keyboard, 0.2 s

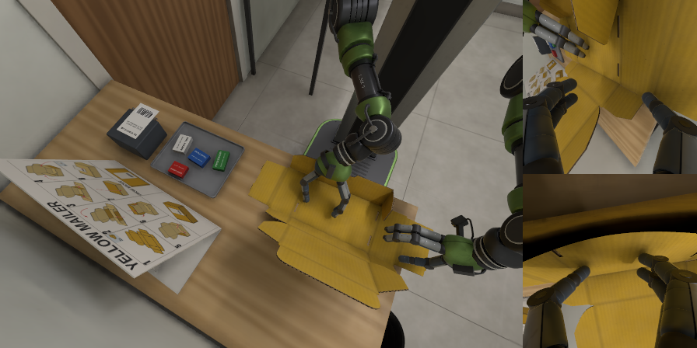R 131 649 198, -23 78 -59, 89 -9 -45, 67, tips 0 -37 144, 12 47 147, -12 47 147. L 295 603 74, -74 64 19, 53 74 -42, 92, tips 0 55 146, 12 -54 146, -12 -54 146. Base. Camera 670, -4 91 41, 100 5 0

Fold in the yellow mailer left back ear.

R> z10 L> a10 f4 s29 k5 e6 j2 x1
